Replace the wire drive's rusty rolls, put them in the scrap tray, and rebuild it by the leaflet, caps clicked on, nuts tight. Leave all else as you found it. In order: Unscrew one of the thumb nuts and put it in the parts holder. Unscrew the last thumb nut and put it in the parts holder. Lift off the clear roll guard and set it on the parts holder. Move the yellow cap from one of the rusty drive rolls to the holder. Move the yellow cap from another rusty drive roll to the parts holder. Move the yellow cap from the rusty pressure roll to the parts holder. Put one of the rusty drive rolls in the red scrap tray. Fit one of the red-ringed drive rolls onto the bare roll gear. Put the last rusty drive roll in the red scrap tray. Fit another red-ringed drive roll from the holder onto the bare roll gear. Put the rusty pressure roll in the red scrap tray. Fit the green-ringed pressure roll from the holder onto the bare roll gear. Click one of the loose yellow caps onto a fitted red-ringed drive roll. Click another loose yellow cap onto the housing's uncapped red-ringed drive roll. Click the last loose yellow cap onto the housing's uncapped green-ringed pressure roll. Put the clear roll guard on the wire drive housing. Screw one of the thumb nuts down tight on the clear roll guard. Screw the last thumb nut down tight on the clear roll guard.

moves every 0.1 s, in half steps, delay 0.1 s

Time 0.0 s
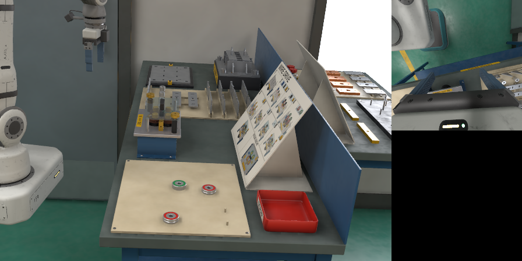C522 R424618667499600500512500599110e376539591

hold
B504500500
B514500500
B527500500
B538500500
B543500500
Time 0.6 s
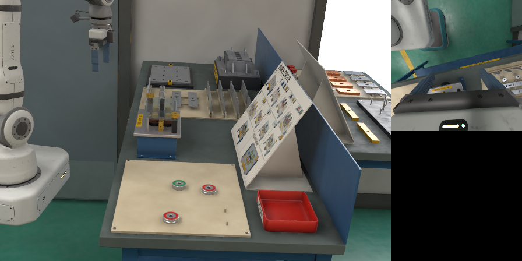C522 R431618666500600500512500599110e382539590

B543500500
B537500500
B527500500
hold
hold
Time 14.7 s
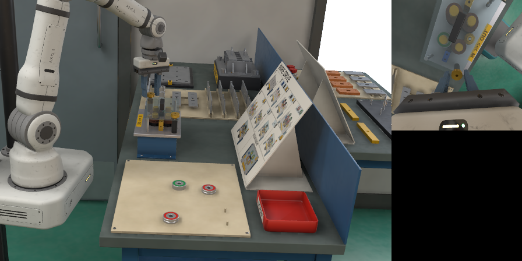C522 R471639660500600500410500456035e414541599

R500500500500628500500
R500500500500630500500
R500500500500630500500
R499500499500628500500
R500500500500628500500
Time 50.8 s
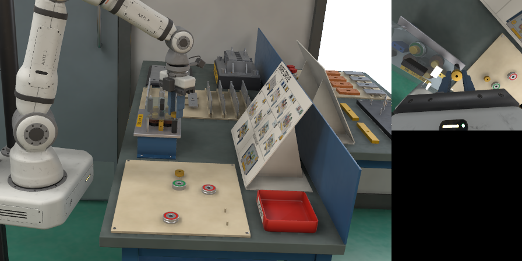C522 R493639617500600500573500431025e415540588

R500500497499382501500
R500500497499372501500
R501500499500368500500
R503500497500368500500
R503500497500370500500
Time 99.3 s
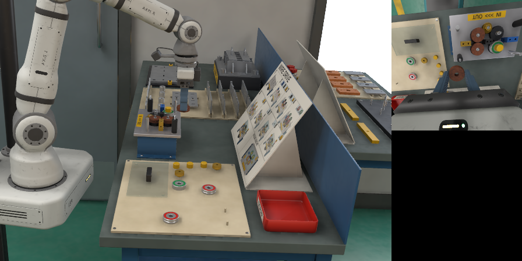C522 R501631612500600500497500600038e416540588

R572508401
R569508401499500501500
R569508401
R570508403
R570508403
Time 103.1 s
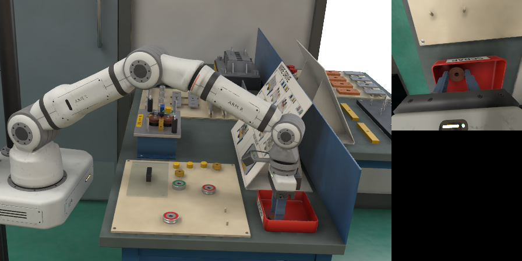C522 R561669526500600500497500600044e477584555

hold
hold
R499494499
R497484500
R491466505
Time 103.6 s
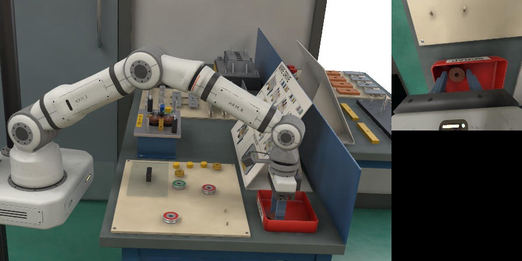C522 R561669526500600500497500600046e477584555

R483446514
R467442526500500500506
R444454540
R425474555
R414488563
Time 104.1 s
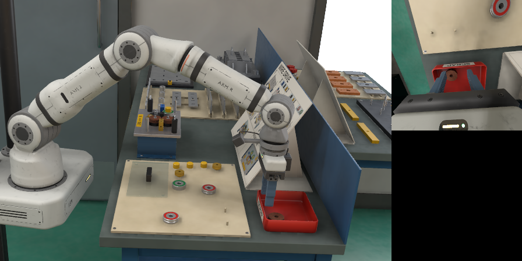C522 R553658532500600500497500600052e470573559

R411496566
R409500567
R411498566
R415498562
R428504552
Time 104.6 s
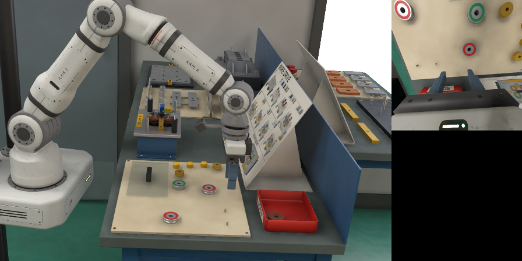C522 R530657549501600499497501600052e453556568

R447516540
R467524526
R484524512
R493518504
hold
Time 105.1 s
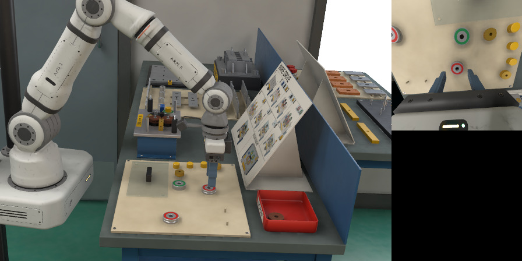C522 R520661557500600500497500600052e445551572

hold
hold
R499510501
R497522503
R497528503
R499526501
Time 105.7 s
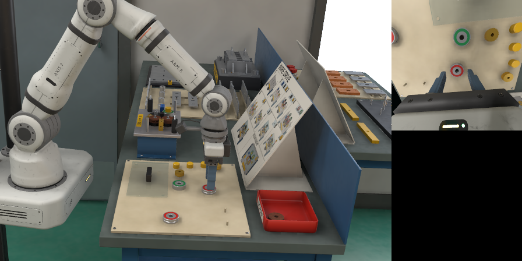C522 R520664557500600500497500600052e446551572

R500516500
R500506500
hold
R499500499500500500460
R500500500500500500460
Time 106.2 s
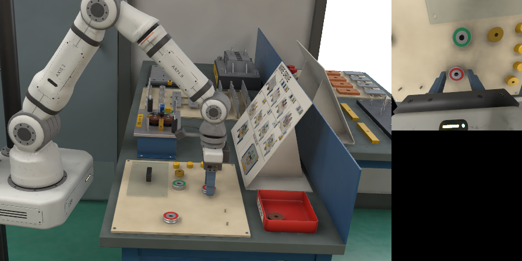C522 R520668557500600500497500600052e448552572

R500500500500500500460
R500498500500500500460
R500498500500500500460
hold
hold
hold
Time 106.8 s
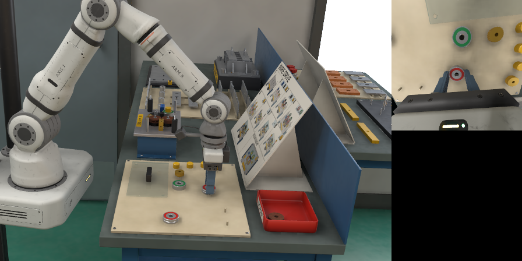C522 R520668557500600500497500600037e448552572

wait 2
R499488499
R499472501
R498446504
R496424510
R488404522
R481398535
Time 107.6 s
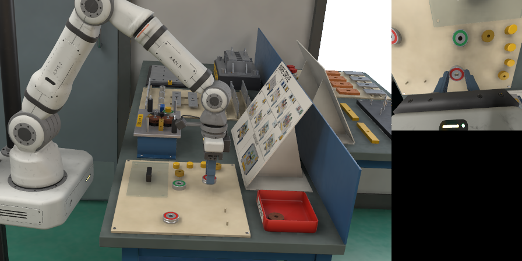C522 R519658558500600500497500600037e443550573

R473404556
R466420571
R458440587
R454456594
R451474599
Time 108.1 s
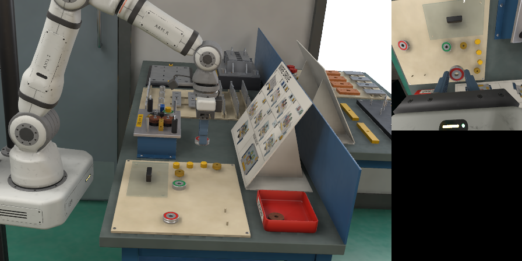C522 R512637573500600499497501600037e427543580

R450488604
R448496605
R449498606
R449500606
R449500606
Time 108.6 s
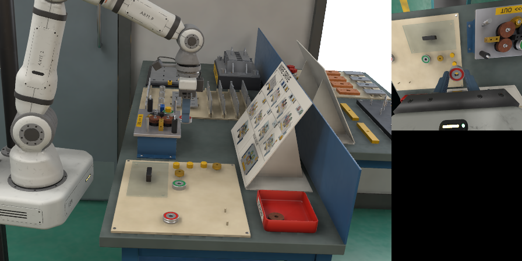C522 R500633598500600499497501600037e415540585

R449502606
R448500605
R448500605
R449500606
R452504601
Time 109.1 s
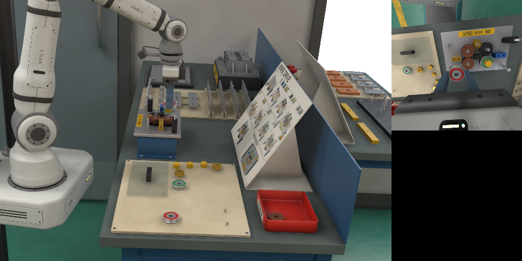C522 R487633625500600499497501600037e410539588

R457508591
R467522570503500500500
R478534549
R488538525
R496528510
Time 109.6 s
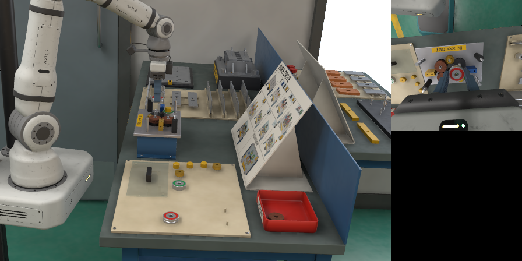C522 R478637645500600500497500600037e411540593

R499514501
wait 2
R500500500
hold
R500504500
R500512500
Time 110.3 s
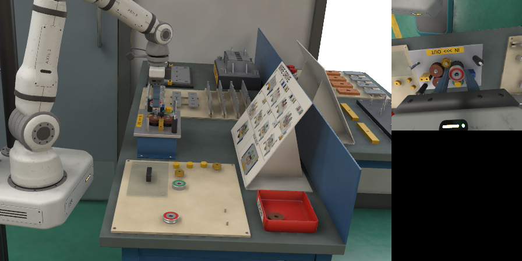C522 R477641646500600500497500600037e413540594

R500520500
R500524500
R500526500
R500526500
R500520500
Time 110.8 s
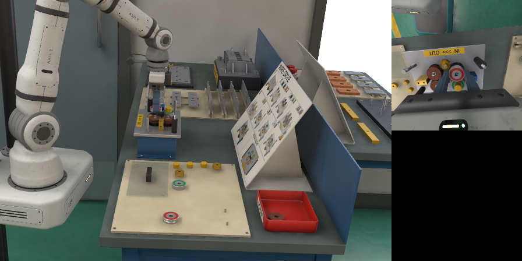C522 R477646646500600500497500600037e415541596

hold
hold
hold
R500502500500500500510
R500502500500500500508
